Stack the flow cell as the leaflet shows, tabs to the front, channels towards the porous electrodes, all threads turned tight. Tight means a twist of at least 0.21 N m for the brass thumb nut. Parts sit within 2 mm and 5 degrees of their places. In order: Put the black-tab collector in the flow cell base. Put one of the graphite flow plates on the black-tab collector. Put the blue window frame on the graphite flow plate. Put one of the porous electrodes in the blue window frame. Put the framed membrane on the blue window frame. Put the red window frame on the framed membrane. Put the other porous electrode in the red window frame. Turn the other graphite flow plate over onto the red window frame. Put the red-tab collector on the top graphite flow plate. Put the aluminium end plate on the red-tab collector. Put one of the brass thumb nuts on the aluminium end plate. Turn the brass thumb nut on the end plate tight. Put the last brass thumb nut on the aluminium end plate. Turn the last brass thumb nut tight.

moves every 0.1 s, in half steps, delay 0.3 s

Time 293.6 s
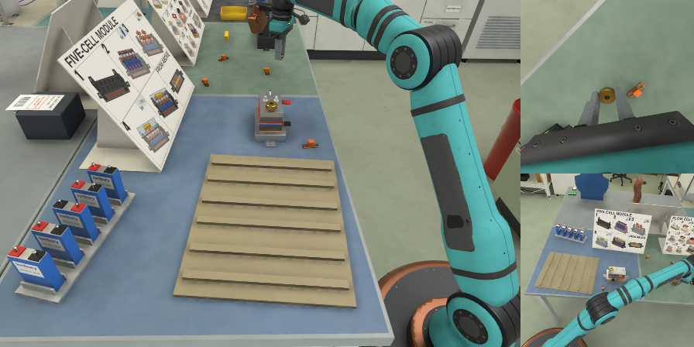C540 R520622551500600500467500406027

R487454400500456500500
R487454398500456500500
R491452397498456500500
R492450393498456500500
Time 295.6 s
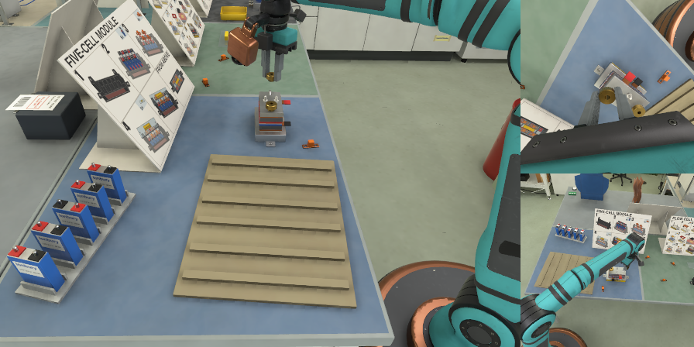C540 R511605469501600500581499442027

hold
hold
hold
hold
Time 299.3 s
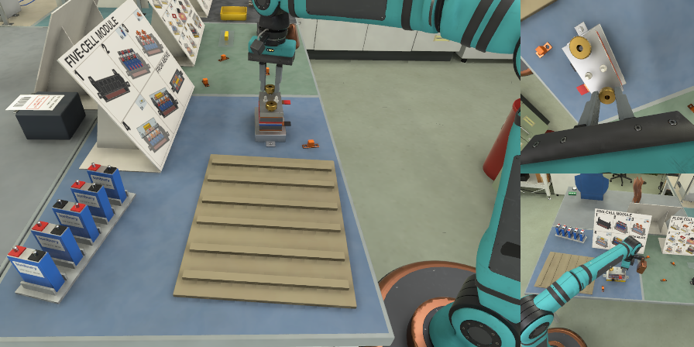C540 R511611467500600500408500540027

R504498501500632500500
R504498501500632500500
R504498501500626500500
R504498501500594500500
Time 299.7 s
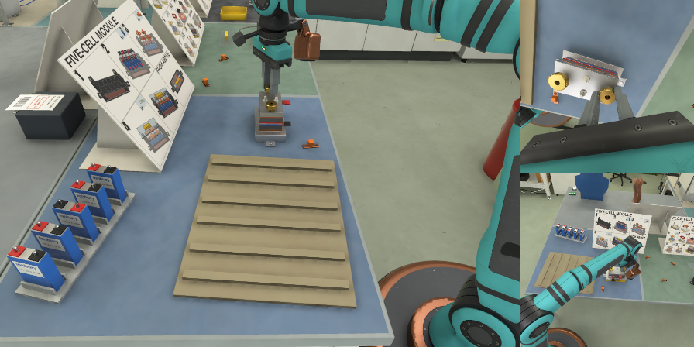C540 R510611467500600500466500594027

R502498500500554500500
hold
hold
hold
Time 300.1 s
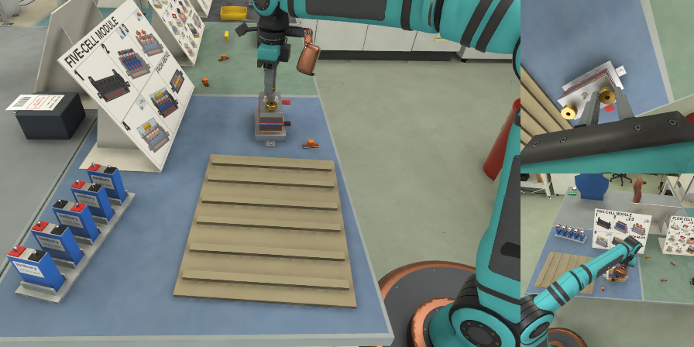C540 R510611468500600500533500595027

R502496498
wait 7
R502496498500500500510
R502498498500496500508
R502498498500486500500
R502498498500448500500
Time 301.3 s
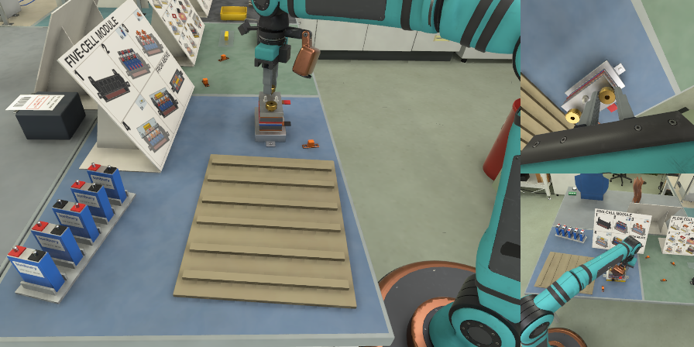C540 R510611468500600500537500593027

R502498498500410500500
R502496498500382500500
R502498498500372500500
R502496498500370500500
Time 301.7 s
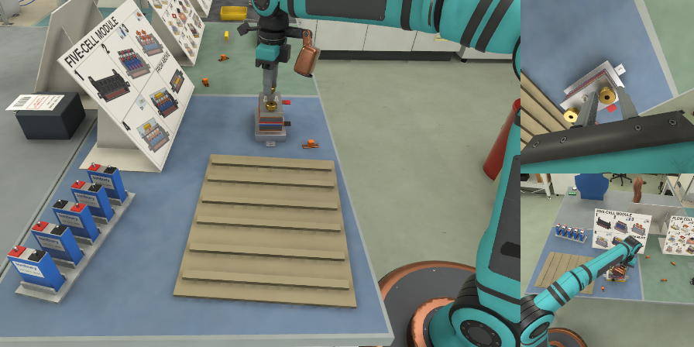C540 R511611468500600500521500598035

R502498498500370500500
R502496498502372500500
R502498498502372500500
R502496498502372500500
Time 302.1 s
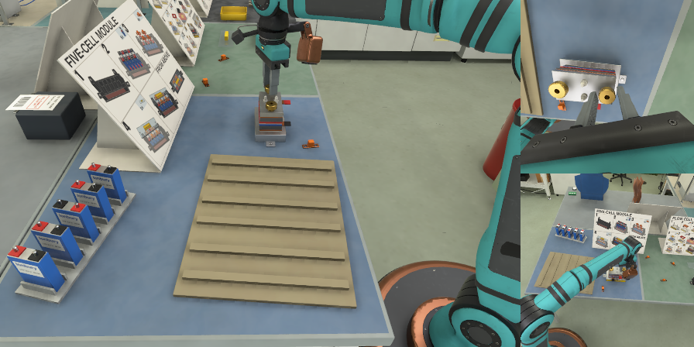C540 R511611468500600500447500585035

R502498498500372500500
R502496498500370500500
R502498498500370500500
R502496498500370502500
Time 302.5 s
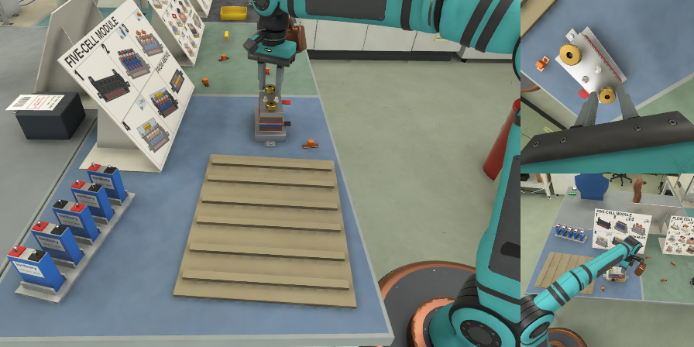C540 R511611468500600500402500522035

R502498498500372502500
R502496498500372502500
R502496498500372500500
R502496498500372500500
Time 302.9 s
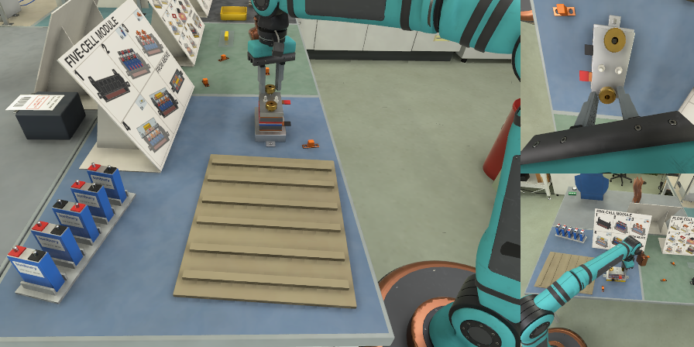C540 R511611468500600500416500446035

R502498498500372500500
R502498498500372500500
R502498498500370500500
R502496498500370500500
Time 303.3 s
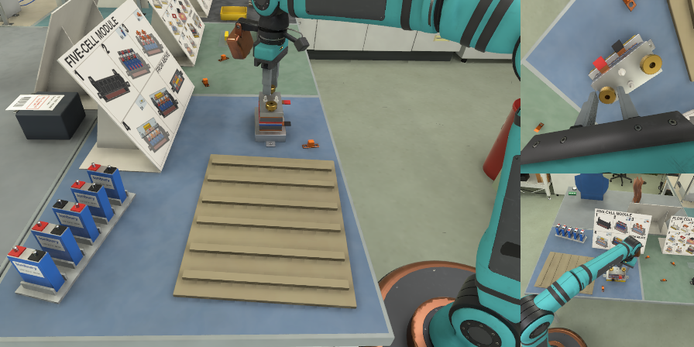C540 R511611468500600500469500405035

R502496498500372500500
R502496498498372500500
R502498498498372500500
R502498498498370500500
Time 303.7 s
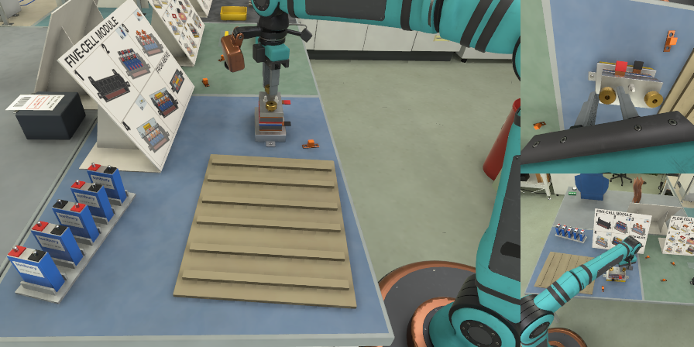C540 R511611468500600500546500411035

R502498498500372500500
R502496498500372500500
R500496498500378500500
R500496498500410500500
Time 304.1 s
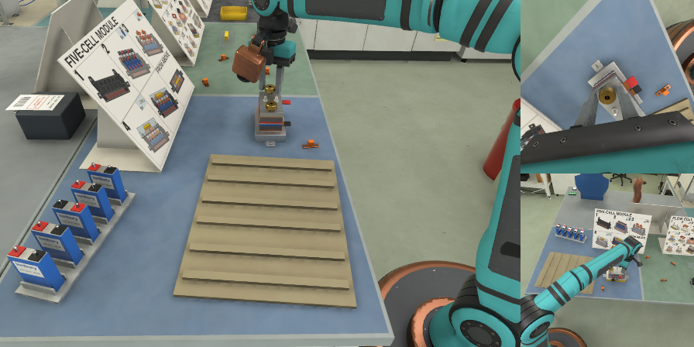C540 R511611468500600500598500480035

R502498498500450500484
R502498498500486500500
R502498498500510500500
R502498498500550500500
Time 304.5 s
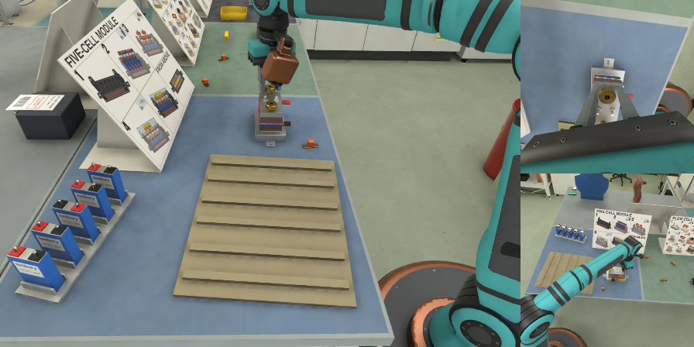C540 R510611468500600500590500545035

R502498498500590500500
R502498498500620500500
R502498498500628500490
R502498498500630500500
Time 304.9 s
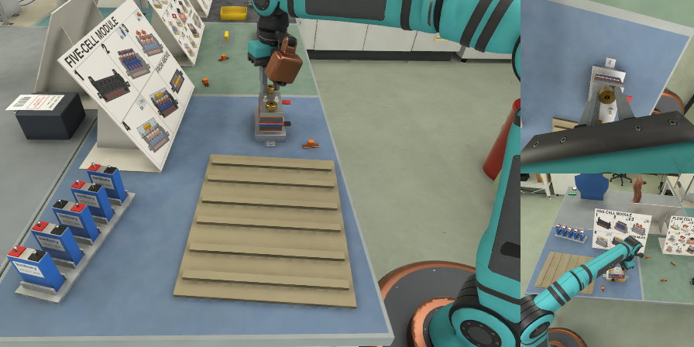C540 R511611468500600500594500533027

R502498498500628500500
R502498498500630500500
R502498498500628500500
R502498498500630500500
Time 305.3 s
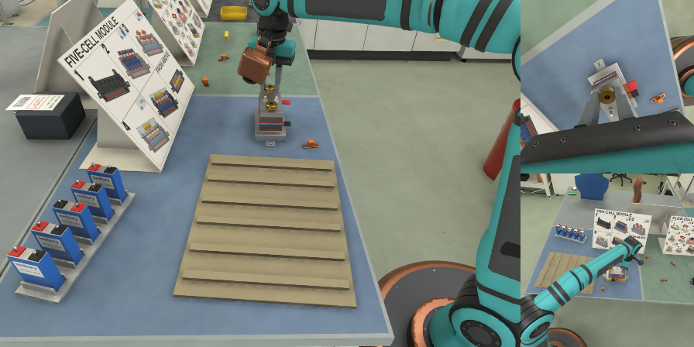C540 R511611468500600500591500458026

R502498498500628500500
R502498498500630500500
R502498498500628500500
R502498498500628500500
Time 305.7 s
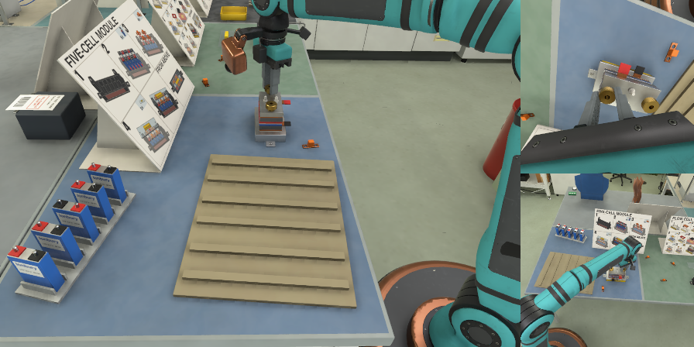C540 R511611468500600500534500406026

R502498498500628500500
R502498498500630500500
R502498498500630500500
R502498498500630500500
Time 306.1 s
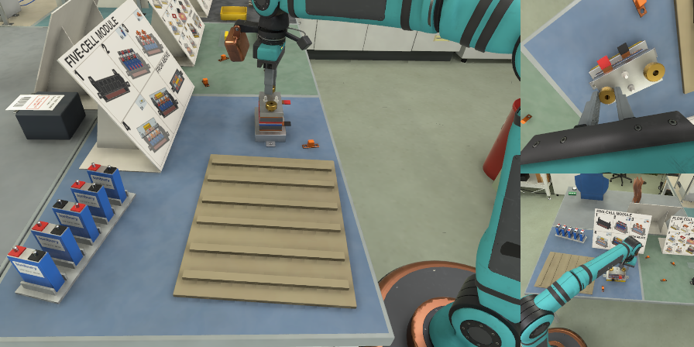C540 R511611467500600500466499406026

R502498498500628500500
R502498498500628498500
R502498498500628498500
R502498498500630498500
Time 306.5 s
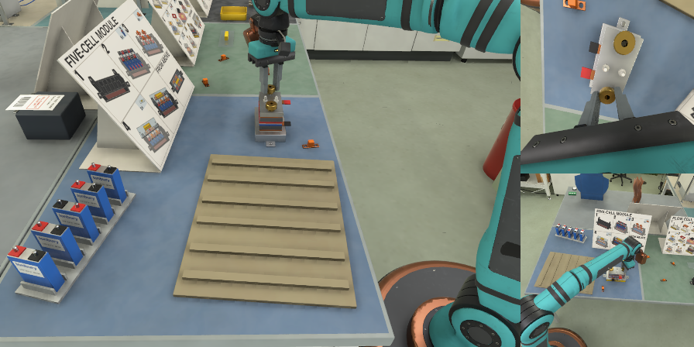C540 R511611467500600500406499467026

R502498498500630500500
R502498498500628500500
R502498498500628500500
R502498498500628500500
